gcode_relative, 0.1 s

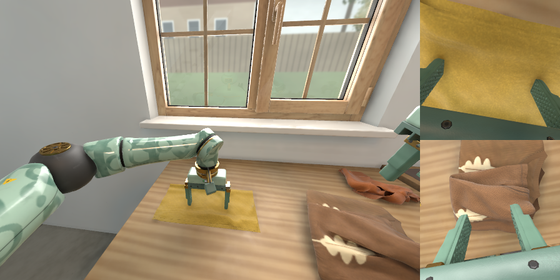R 535 -307 1013, 25 -1 -97, 3 -100 2, 51. L 619 72 796, 0 -1 -100, -3 100 -1, 110. Base. Head 9 23. Camera 279 14 1165, 91 14 -39, 15 -99 0

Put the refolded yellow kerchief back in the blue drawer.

T2 G91 G1 X0.3 Y0.0 Z-1.5
